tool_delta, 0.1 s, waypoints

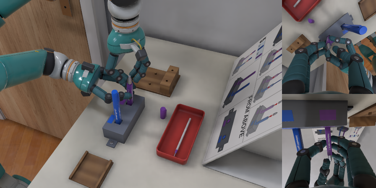R -52 557 543, 93 25 -27, 28 0 96, 8, tips 0 -13 145, 12 11 146, -12 11 146. L -48 506 547, -3 100 -3, -90 -4 -44, 18, tips 0 18 145, 12 -17 147, -12 -17 146. Camera 638, -2 72 69, 100 3 0

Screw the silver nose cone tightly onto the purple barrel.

R499501503500500500492t500516493i500490496m500489496 L503503500500500395501t500500500i500500500m500500500
